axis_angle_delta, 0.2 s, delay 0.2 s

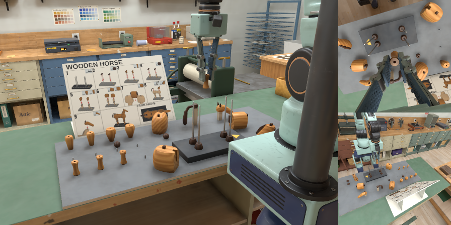R 408 36 267, 0 1 -100, 0 100 1, 18. Base. Camera -340 495 479, 85 -37 -37, -41 -91 -2

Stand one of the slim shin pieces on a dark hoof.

position: -0.3 -7.3 -1.3; rotation: -0.93 0.35 -0.03 0.4; gripper: 0.9
base: 0.0 0.0 0.0
